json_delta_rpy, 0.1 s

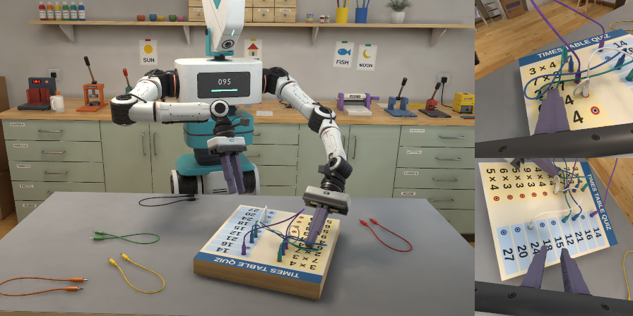R 522 -51 154, 48 10 -87, 51 -84 19, 27. L 747 101 67, 53 -58 -62, -74 -68 0, 0. Base. Camera 1744 -385 660, -92 25 -30, 26 97 1

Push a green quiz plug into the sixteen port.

{"right": {"position": {"x": -8.5, "y": -25.0, "z": -5.6}, "rotation": {"roll": -2.6, "pitch": 3.2, "yaw": 1.1}}}
